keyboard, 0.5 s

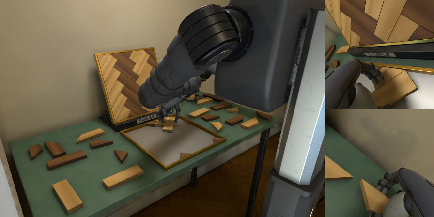R 186 508 1388, 0 100 0, -65 0 76, 39, tips 15 19 125, 23 74 125, 7 74 125, -10 40 61, -21 39 55. L 36 500 1036, 0 100 0, 99 0 -14, 48, tips 15 -16 125, 24 -79 125, 6 -79 125, -10 -42 56, -22 -42 51. Base. Camera 1339, 0 39 92, 100 -1 0

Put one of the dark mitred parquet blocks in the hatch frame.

R> a19 r39 s84 q6 x15 ring 0 1 -3 little 0 2 -2 L> a58 r29 s27 q6 z2 thumb 0 2 0 ring 0 1 8 little 0 1 6
